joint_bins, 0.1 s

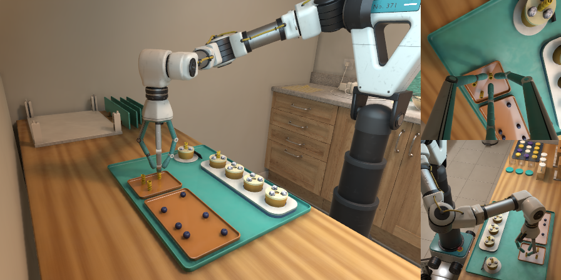R joints 57 48 -68 93 68 -88 -85, 594 -309 51, 0 0 -100, -59 81 0, 20, tips 0 -16 199, 14 8 200, -15 8 200. Torso joints 483. Base. Camera 901 370 414, -55 -76 -35, -82 57 4

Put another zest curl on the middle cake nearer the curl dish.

127 128 128 127 127 129 128 30 128 128 128 128 128 128 128 128 128 128 128 128 128
